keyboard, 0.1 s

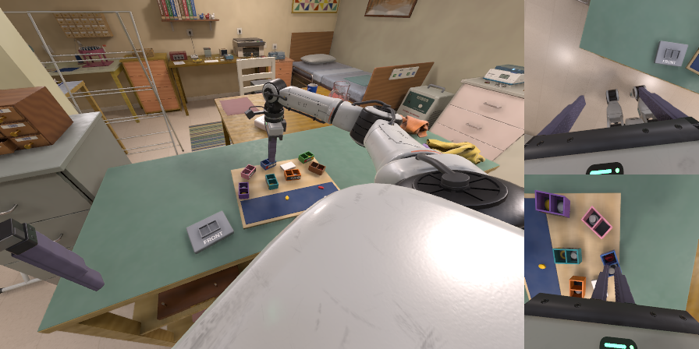R 39 441 573, 0 100 -1, -12 1 99, 14. L -280 271 24, 0 100 0, 66 0 75, 128. Base. Head -48 43. Camera 496, 0 68 73, 100 0 0

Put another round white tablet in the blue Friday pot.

R> x3
